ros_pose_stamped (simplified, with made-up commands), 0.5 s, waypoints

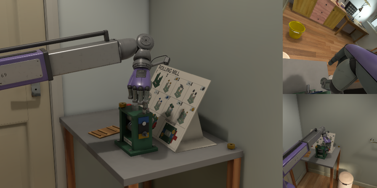R 702 -104 186, 0 0 -100, -46 -89 0, 21, tips 15 20 122, 15 75 123, 6 36 87, -8 31 78, -18 32 70. Base. Camera 232 -1268 555, 36 90 -25, 93 -37 -1
pose: {position: {x: 0.7025, y: -0.1040, z: 0.1860}, orientation: {x: 0.971, y: -0.238, z: 0.001, w: 0.001}}
gripper: {position: 0.0209}
thumb: {thumb_x: 0.0148, thumb_y: 0.0199, thumb_z: 0.1217}
index: {index_x: 0.0153, index_y: 0.0751, index_z: 0.1231}
middle: {middle_x: 0.0064, middle_y: 0.0365, middle_z: 0.0867}
ring: {ring_x: -0.0085, ring_y: 0.0313, ring_z: 0.0781}
little: {little_x: -0.0182, little_y: 0.0324, little_z: 0.0701}
base: {forward: 0.0000, left: 0.0000, turn_left: 0.000}

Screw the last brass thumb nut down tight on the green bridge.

pose: {position: {x: 0.7053, y: -0.1043, z: 0.1839}, orientation: {x: 0.971, y: -0.239, z: 0.000, w: 0.001}}
gripper: {position: 0.0204}
thumb: {thumb_x: 0.0149, thumb_y: 0.0199, thumb_z: 0.1217}
index: {index_x: 0.0152, index_y: 0.0750, index_z: 0.1231}
middle: {middle_x: 0.0064, middle_y: 0.0365, middle_z: 0.0868}
ring: {ring_x: -0.0085, ring_y: 0.0310, ring_z: 0.0775}
little: {little_x: -0.0180, little_y: 0.0326, little_z: 0.0711}
base: {forward: 0.0617, left: 0.0034, turn_left: 0.002}
